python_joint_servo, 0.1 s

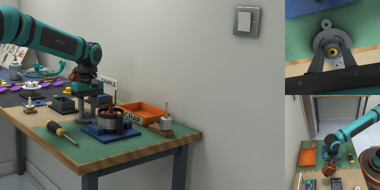R joints -4 6 101 0 72 -66, 716 42 27, 0 0 -100, -94 33 0, 38. Camera -278 -803 442, 83 51 -25, 53 -85 4
arm.servo_j([-0.075, 0.110, 1.761, -0.008, 1.264, -1.158])
arm.gripper.move(0.038)

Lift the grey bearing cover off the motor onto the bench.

arm.servo_j([-0.075, 0.112, 1.766, -0.008, 1.255, -1.158])
arm.gripper.move(0.028)
